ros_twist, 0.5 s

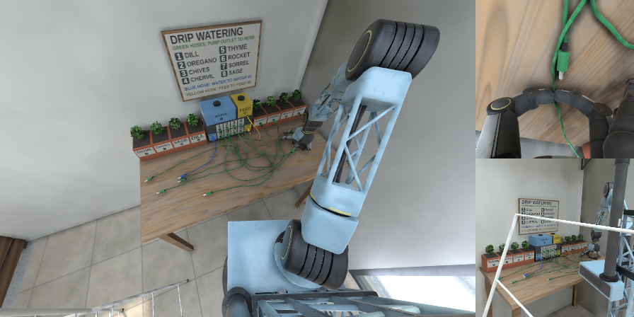R 692 -220 804, 19 -8 -98, 68 73 7, 0, tips 0 -14 157, 30 124 157, 0 8 160, -30 125 157. Base. Head -2 54. Camera 13 201 1605, 59 -2 -81, -3 -100 0

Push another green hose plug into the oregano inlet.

twist: {linear: {x: 0.000, y: 0.000, z: 0.000}, angular: {x: 0.00, y: 0.00, z: 0.00}}
gripper: {position: 0.000}
thumb: {thumb_x: 0.000, thumb_y: 0.005, thumb_z: -0.004}
index: {index_x: 0.000, index_y: -0.006, index_z: 0.004}
middle: {middle_x: 0.000, middle_y: -0.012, middle_z: -0.007}
ring: {ring_x: 0.000, ring_y: -0.005, ring_z: 0.006}
cmd_vel: {linear: {x: 0.000, y: 0.000}, angular: {z: 0.000}}
head: {pan: 0.00, tilt: 0.00}
